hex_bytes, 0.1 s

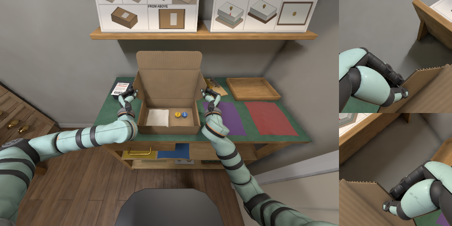R 157 341 400, -50 -1 86, 86 0 50, 0, tips 13 33 104, 16 43 105, 2 43 105. L -158 342 398, 49 1 87, 87 0 -49, 0, tips 13 -32 104, 18 -43 106, 4 -44 104. Base. Head 0 43. Camera 537, 0 79 62, 100 0 0

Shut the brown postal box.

7FF7C87F77BC7ED80EFFF7EB8017F78008008008008008007FF8267FB83E7FC801FFF800800800800800800800800800800800800800800
